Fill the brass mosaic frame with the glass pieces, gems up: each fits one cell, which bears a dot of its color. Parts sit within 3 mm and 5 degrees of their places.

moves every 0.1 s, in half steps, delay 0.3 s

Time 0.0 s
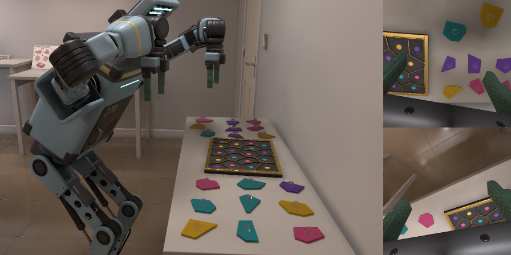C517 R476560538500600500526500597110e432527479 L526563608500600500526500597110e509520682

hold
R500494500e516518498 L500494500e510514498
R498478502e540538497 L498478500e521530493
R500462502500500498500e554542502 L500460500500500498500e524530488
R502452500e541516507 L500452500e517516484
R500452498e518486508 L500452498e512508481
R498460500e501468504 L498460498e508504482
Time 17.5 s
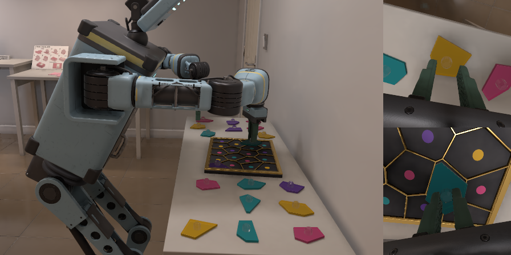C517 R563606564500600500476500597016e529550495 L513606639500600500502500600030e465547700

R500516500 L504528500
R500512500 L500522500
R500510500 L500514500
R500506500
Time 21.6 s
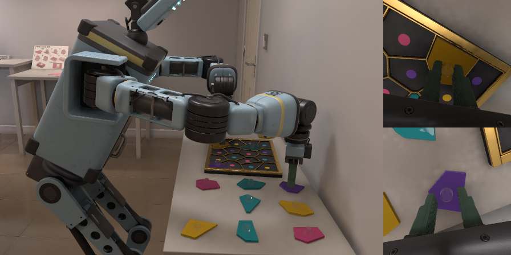C517 R580613488500600499528501596030e515553447 L534611569500600500481500598016e527550646

hold
R500502500500500498470 L500500500500500500514
hold
hold
R500498500 L500498500
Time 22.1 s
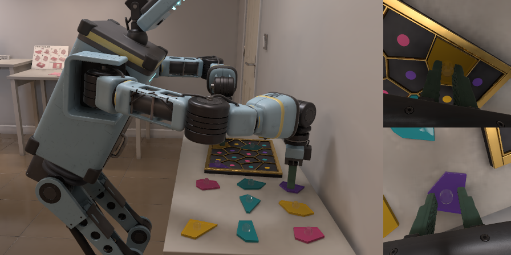C517 R580614488500600499528501596030e515554447 L534611569500600500481500598016e527551646

R500490502 L500492500
R500478504 L498484502
R498458518500508500500 L496470512500504500500
R495442538500518500500e512468514 L494460526500508500500
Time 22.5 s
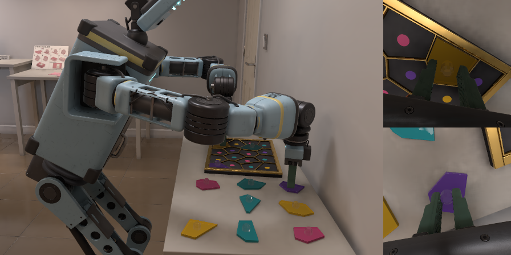C517 R580614488501600499528501596016e515554447 L534611569500600500481500598030e527551646

R491440572502530500500 L489456548500514500500
R488452604502542502500 L485460570500518500500e469472568
R486474620500550502500 L481476582500520502500e461480575
R488490626500554500500 L481490586500522502500
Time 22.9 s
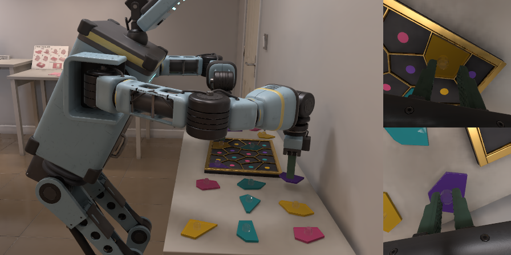C517 R580606492501600499534500594016e516550448 L534605571500600500484500599030e526548649

R486502626502554500500 L479500588502524502500
R488498626502554500500 L481498588500524500500
R486500624502554500500 L479504588500522500500
R488502622500554500500 L479508586500522500500
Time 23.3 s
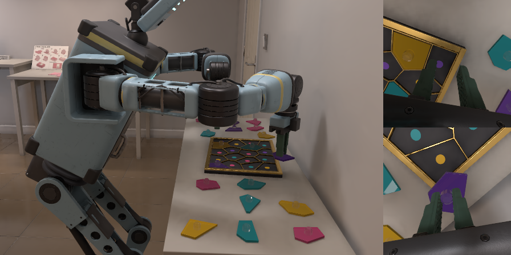C517 R577600516500600499564500577016e523547462 L530600588500600500499500600030e518544665

R490514602500552500500 L483516570502522500500
R493526576500548500500 L489526548502520500500e457504535
R495530542502536500500 L494526526500514502500
R498526518502524498500 L498520510500510500500
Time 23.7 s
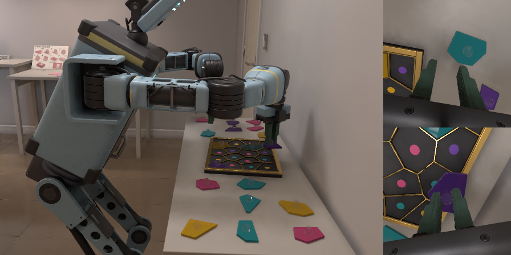C517 R575600543500600500589500545016e528548481 L526600607500600499516501599030e503545681

R500518504 L500512504
R500506502500504500500 L500504500
hold
R500498500
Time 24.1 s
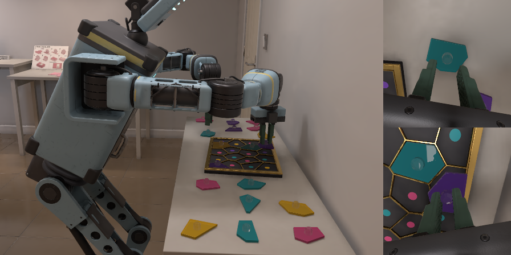C517 R574605554501600500598499519016e529551491 L524605614500600500528500596030e497547686

hold
hold
hold
R502498498
hold
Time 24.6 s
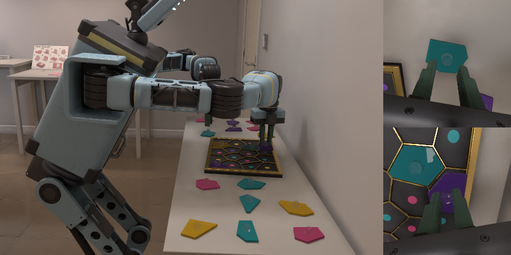C517 R574606554501600500598499517016e529551491 L524606614500600500528500596030e497547686

hold
hold
R498510502498500500500 L498514500
R498520502 L498528500
R498522502498500502500 L498534500
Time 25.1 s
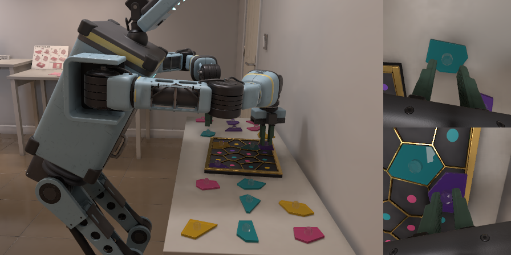C517 R574606554501600500598499518016e529551491 L524606614500600500528500596030e497547686

R500518500 L500530500
R500514500 L500522500
R500510500 L500514500
L500508500
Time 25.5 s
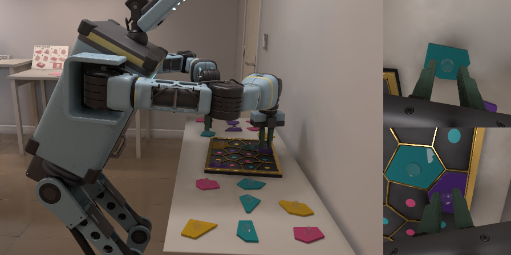C517 R574609554500600499598500518016e529552492 L524611614500600500528500596030e497549686

R500502500
hold
hold
hold
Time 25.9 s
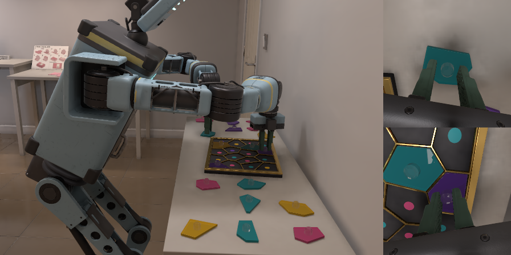C517 R574611554500600499598500517016e529553492 L524614614500600500528500596030e497551686

hold
R500502502
hold
hold
R500502502500500500515 L500500500500500500469
L500502500
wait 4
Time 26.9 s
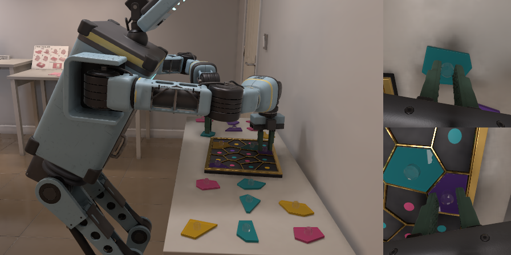C517 R574612554500600499598500517031e529554493 L524614614500600500528500596017e497551686

R500496500 L500498502
R500490498 L500492500
R500476492 L502480496500494500500
R500462482500496500500 L504466490500484500500
R501456462500490500500 L506456476500470500500
R501458438500484500500 L511450460500454500500
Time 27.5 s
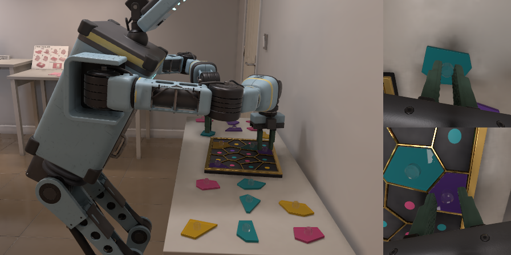C517 R574610554500600499598500517031e529553492 L524613614500600500527500596016e497551686

R503470418502480500500 L515456446500444500500e549476459
R501484410500478500500 L519466438500438500500e555478447
R501496408500478500500 L521478432500436500500e557486441
R501500410500478500500 L521490428500434500500e555494439
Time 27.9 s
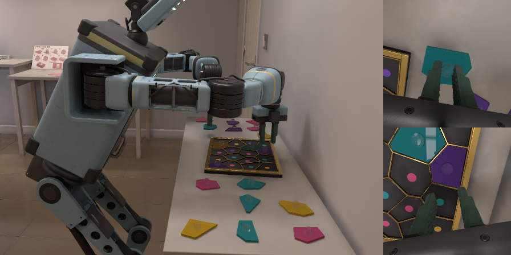C517 R574601544500600499597500526031e529549485 L525603608500600500501500600016e501548683

R501502408500480500500 L519498428500434500500e551498437
R503498408500480500500 L521498428500434500500e547498431
R501502408500478502500 L519500428500434500500e543500431
R503500410500478500500 L521500426500434498500e539498429
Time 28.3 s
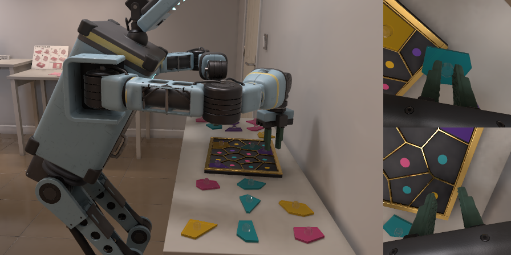C517 R574600525501600500591499541031e525548467 L530600593500600500455500589016e513544670

R501502408500478500500 L521502428500434498500e533498432
R501498408500478500500 L521498428500436498500
R501500408500478500500 L519500428500436498500
R501502410500480500500 L519502428498434498500
